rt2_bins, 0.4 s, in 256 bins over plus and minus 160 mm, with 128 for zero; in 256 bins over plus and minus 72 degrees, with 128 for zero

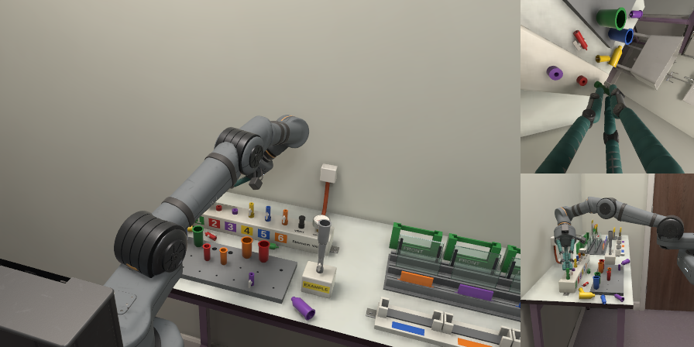R 647 94 917, -22 72 -66, -93 6 37, 15. Base. Camera -390 -394 1641, 82 27 -50, 32 -95 2

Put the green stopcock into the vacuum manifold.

0 128 128 126 128 128 128 255 128 128 128
